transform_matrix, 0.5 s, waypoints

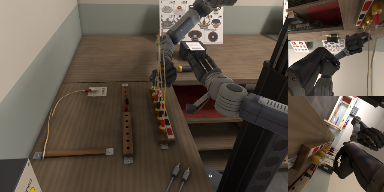R 311 -122 86, 75 60 -27, -63 78 -3, 0, tips 18 37 106, 19 51 108, 7 44 67, -10 42 60, -21 41 54. L 197 -106 196, 34 -82 46, 48 57 66, 0, tips 15 -41 123, 22 -51 126, 4 -50 125, -12 -51 122, -27 -53 109. Base. Camera 466 542 493, -14 -82 -56, -99 15 3
right matrix: -0.187 -0.630 0.754 0.311 -0.192 0.776 0.601 -0.122 -0.963 -0.032 -0.266 0.086; gripper: 0.000; thumb: 0.018 0.037 0.106; index: 0.019 0.051 0.108; middle: 0.007 0.044 0.067; ring: -0.010 0.042 0.060; little: -0.021 0.041 0.054
left matrix: 0.809 0.481 0.337 0.197 0.001 0.572 -0.820 -0.106 -0.588 0.664 0.462 0.196; gripper: 0.000; thumb: 0.015 -0.041 0.123; index: 0.022 -0.051 0.126; middle: 0.004 -0.050 0.125; ring: -0.012 -0.051 0.122; little: -0.027 -0.053 0.109
base: 0.000 0.000 0.000

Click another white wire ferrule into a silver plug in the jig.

right matrix: -0.187 -0.630 0.754 0.312 -0.190 0.776 0.601 -0.123 -0.964 -0.031 -0.265 0.079; thumb: 0.018 0.040 0.105; index: 0.019 0.048 0.106; middle: 0.006 0.044 0.067; ring: -0.010 0.042 0.059
left matrix: 0.811 0.480 0.334 0.197 -0.001 0.571 -0.821 -0.105 -0.585 0.666 0.464 0.196; thumb: 0.016 -0.044 0.123; index: 0.021 -0.048 0.125; middle: 0.004 -0.049 0.124
